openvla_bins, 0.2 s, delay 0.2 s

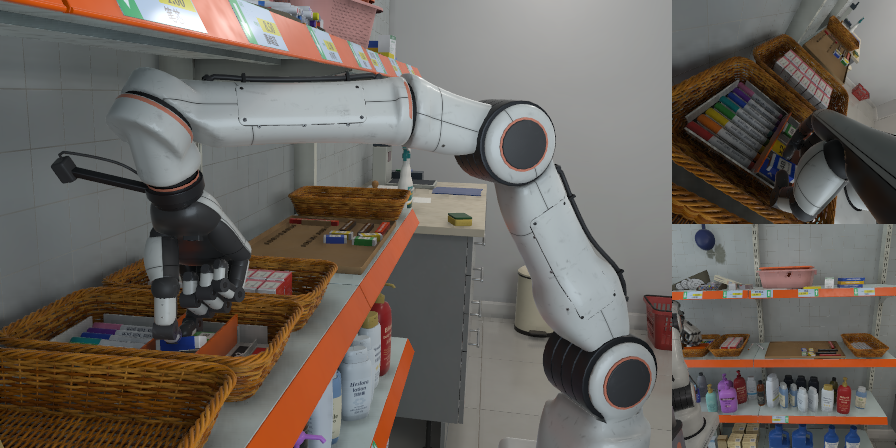R -192 148 827, -1 100 -5, 16 5 99, 11, tips 23 43 155, 25 87 157, 9 64 89, -14 61 80, -31 59 72. Base. Camera 357, 1 -98 -19

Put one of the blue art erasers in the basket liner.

128 132 129 120 127 132 0 129 128 128 128 128 128 128 128 128 128 128 128 128 128 128 128 128 128
